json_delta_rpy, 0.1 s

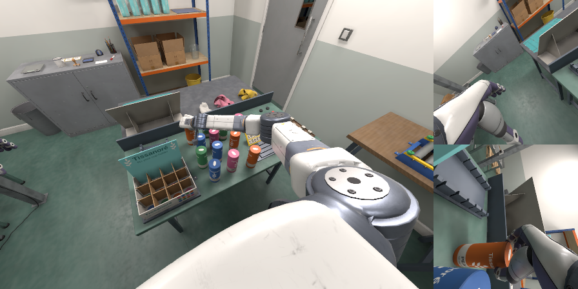R 751 -243 139, 50 -32 -81, 68 72 14, 35, tips 15 12 124, 15 79 125, 6 44 67, -10 40 60, -21 39 54. L 713 396 350, 0 0 -100, -100 0 0, 96, tips 15 12 123, 21 -106 124, 4 -106 125, -13 -107 122, -28 -104 102. Base. Camera 116 -41 738, 55 -35 -76, -53 -85 0

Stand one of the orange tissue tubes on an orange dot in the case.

{"right": {"grip": 0.21, "middle": {"middle_x": 0.1, "middle_y": 0.0, "middle_z": -0.9}, "ring": {"ring_x": 0.1, "ring_y": 0.9, "ring_z": -1.4}, "little": {"little_x": 0.1, "little_y": -0.2, "little_z": -1.1}}}
